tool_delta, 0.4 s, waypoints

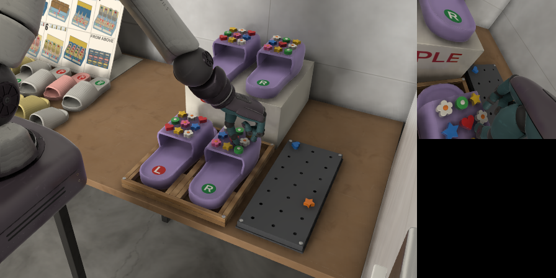R 83 572 777, 4 100 0, 97 -3 26, 14, tips 15 26 125, 15 67 126, 6 44 74, -10 41 65, -22 39 59. Base. Camera 656, 0 59 80, 100 0 0

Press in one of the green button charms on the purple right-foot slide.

R497497474500500496499t500500500i500500500m499500501r500500500l500500500 B500500500
